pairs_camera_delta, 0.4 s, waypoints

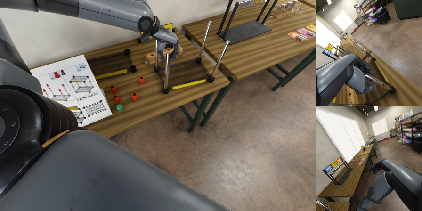R 500 8 268, -26 -40 88, 95 -26 16, 96, tips 17 -13 122, 29 106 123, 6 107 125, -18 107 121. L 39 -203 605, 0 52 86, -96 23 -14, 19, tips 17 -29 123, 25 -64 125, 6 -64 124, -13 -40 67. Base. Camera 642, 0 -53 -85

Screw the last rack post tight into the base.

R: position x=+0 y=+0 z=+0 | L: position x=+2 y=+1 z=-1 rotation rx=-0.2 ry=-15.0 rz=-25.7 grip=+1 thumb thumb_x=+0 thumb_y=+0 thumb_z=+0 index index_x=+0 index_y=+0 index_z=+0 middle middle_x=+0 middle_y=+0 middle_z=+0 ring ring_x=+0 ring_y=+0 ring_z=-1 | base forward=+0 left=+0 turn_left=+0.0
